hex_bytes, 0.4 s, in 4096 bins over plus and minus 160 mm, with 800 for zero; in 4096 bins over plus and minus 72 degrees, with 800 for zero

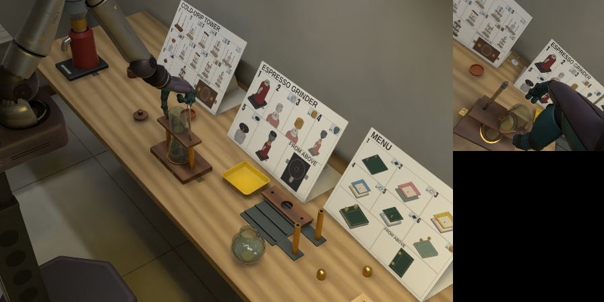R -158 1140 1537, 0 100 0, 81 0 59, 69, tips 15 4 124, 24 89 125, 7 88 125, -10 40 61, -22 40 56. Base. Camera 1377, 0 65 76, 100 0 0

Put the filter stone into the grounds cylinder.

7FA8027E88008008004968008008008008008008008008008027FD82D7F7803825800800800
